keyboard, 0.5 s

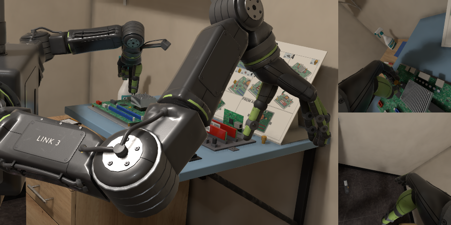R 208 259 789, 0 100 0, 99 0 13, 96, tips 15 -12 123, 21 106 124, 4 106 125, -13 107 122, -28 104 102. L -89 406 1605, -1 100 0, 10 0 -99, 7, tips 16 -34 124, 24 -57 125, 6 -55 125, -10 -43 56, -22 -42 51. Base. Camera 1253, 2 28 96, 100 -7 0

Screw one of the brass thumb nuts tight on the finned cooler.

L> f7 s1 i1 j1 x7
